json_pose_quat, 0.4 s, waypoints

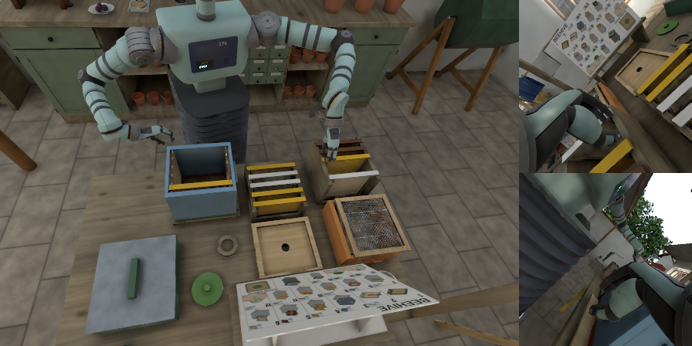R 223 -262 168, 8 47 -88, 15 87 48, 30, tips 12 17 105, 18 60 105, 4 60 106. L 568 276 242, 0 0 -100, -97 25 0, 26, tips 13 -20 104, 18 -58 106, 3 -59 105. Base. Camera 995 -264 985, -49 29 -82, 41 91 8
{"right": {"position": [0.223, -0.262, 0.168], "rotation": [0.020, 0.083, 0.966, 0.245], "gripper": 0.030, "thumb": [0.012, 0.017, 0.105], "index": [0.018, 0.060, 0.105], "middle": [0.004, 0.060, 0.106]}, "left": {"position": [0.568, 0.276, 0.242], "rotation": [0.002, 0.611, -0.791, 0.000], "gripper": 0.026, "thumb": [0.013, -0.020, 0.104], "index": [0.018, -0.058, 0.106], "middle": [0.003, -0.059, 0.105]}, "base": [0.000, 0.000, 0.000]}

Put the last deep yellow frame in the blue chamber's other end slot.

{"right": {"position": [0.223, -0.261, 0.168], "gripper": 0.031, "thumb": [0.013, 0.017, 0.105], "index": [0.017, 0.060, 0.105], "middle": [0.004, 0.061, 0.106]}, "left": {"position": [0.580, 0.389, 0.220], "rotation": [0.001, 0.612, -0.791, -0.002], "gripper": 0.025, "thumb": [0.012, -0.020, 0.104]}, "base": [0.000, 0.000, 0.001]}
